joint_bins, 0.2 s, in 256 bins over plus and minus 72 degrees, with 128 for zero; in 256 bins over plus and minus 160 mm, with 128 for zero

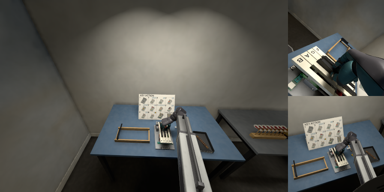R joints 11 84 140 38 -98 -106, 619 -2 114, -4 5 -100, -10 99 6, 7, tips 16 37 122, 23 59 122, 6 57 123, -8 29 71, -16 29 62. Torso joints 693. Base. Camera 42 173 872, 83 2 -56, 3 -100 0

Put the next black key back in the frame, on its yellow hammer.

128 128 127 128 129 127 0 128 128 128 128 128 128 128 128 128 128 128 128 128 128 128 128 128 128 128
